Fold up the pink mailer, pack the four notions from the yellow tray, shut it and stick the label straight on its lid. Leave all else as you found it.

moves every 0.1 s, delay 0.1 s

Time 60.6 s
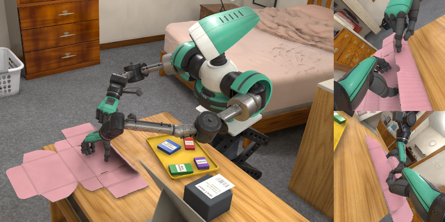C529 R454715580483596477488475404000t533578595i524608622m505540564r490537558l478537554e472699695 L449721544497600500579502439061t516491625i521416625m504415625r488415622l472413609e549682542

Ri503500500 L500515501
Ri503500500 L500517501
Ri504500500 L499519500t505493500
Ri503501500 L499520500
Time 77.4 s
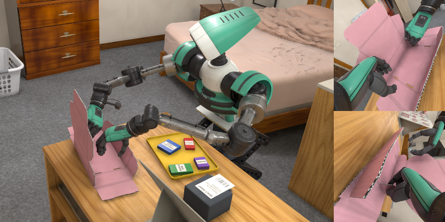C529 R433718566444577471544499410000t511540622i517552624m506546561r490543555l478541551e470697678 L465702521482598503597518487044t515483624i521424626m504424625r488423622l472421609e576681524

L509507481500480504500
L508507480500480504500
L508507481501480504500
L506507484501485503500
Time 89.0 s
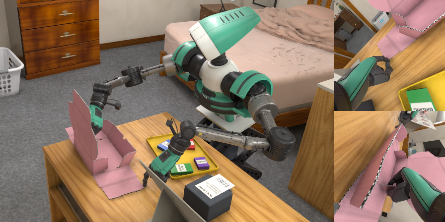C529 R433718566444577471544499410000t509540622i517551624m506546560r490543555l478541551e470698678 L511721509514599507588484544000t533422595i529390621m505460564r490462559l478463555e610681519

hold
hold
L495502499500498499500
L494503500500497499500
L493503500500497500500i499499500
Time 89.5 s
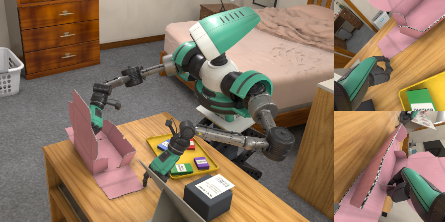C529 R433718566444577471544499410000t509540622i517551624m506546560r490543555l478541551e470698678 L511721509514599507587484546000t533422595i529391622m505460564r490462559l478463555e609681519

L493503500500497500500
L494500499i500497499
L496497499
R498524501 L496492499i501496498
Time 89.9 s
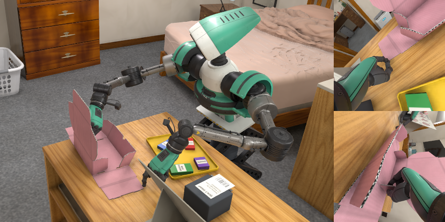C529 R433718566444577471544499410000t509540622i517551624m506546560r490543555l478541551e470698678 L510720510514599508586484549000t533422595i528392622m505460564r490462559l478463555e608681519

L496488500i501496498
L496484501i501498500
L496482502i500501501
L494481504
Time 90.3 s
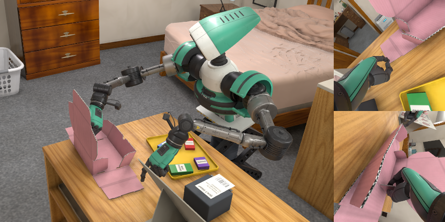C529 R433718566444577471544499410000t509540622i517551624m506546560r490543555l478541551e470698678 L509714510514599508586485549000t533422595i529388621m505460564r490462559l478463555e607680519

L493481506
L491482508
L492485508
L493491505
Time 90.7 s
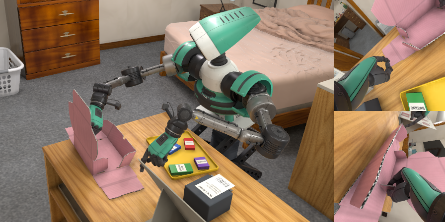C529 R433718566444577471544499410000t509540622i517551624m506546560r490543555l478541551e470698678 L507706514514599508586484549000t533422595i529390622m505460564r490462559l478463555e604678518

hold
hold
hold
L495511483499500501500
L492520468498500502500
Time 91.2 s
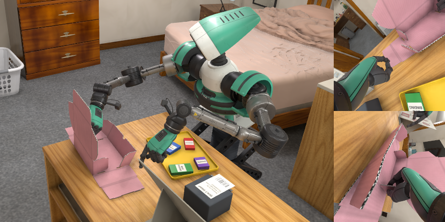C529 R433718566444577471544499410000t509540622i517551624m506546560r490543555l478541551e470698678 L507704515514599508586484549000t533422595i529390622m505460564r490462559l478463555e602678518

L491525461497500502500
L490524466495500501500
L489523476491500498500
L488522486488500494500e488501500
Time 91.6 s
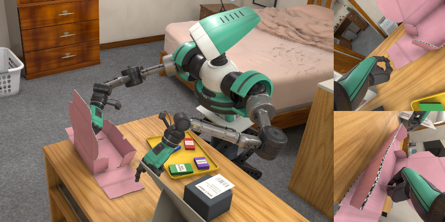C529 R433719566444577471544499410000t509540622i517551624m506546560r490543555l478541551e470698678 L504711502511599503586489549000t533422595i529390622m505460564r490462559l478463555e602680518

L488520491485500492500
L488519493486501493500
L491513495491501496500
L495507497496500498500
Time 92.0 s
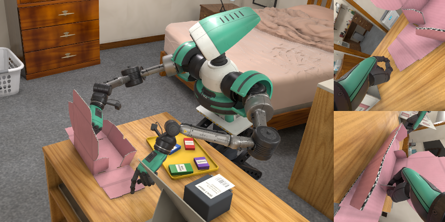C529 R433719566444577471544499410000t508540622i517551624m506546560r490543555l478541551e470698678 L500719497519597485586491551000t533422595i529390622m505460564r490462559l478463555e596681519

hold
hold
L495505502
L494508504
